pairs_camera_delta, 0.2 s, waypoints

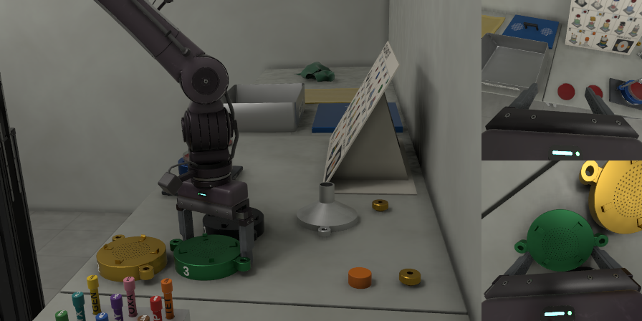R -39 147 954, 6 95 30, -81 -13 57, 110. L -144 -278 1588, 74 66 13, -9 30 -95, 95. Base. Camera 438, -5 -95 -30

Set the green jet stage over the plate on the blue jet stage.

R: position x=+0 y=+0 z=-1 grip=-15 | L: position x=+0 y=+0 z=+0 | base forward=+0 left=+0 turn_left=+0.0
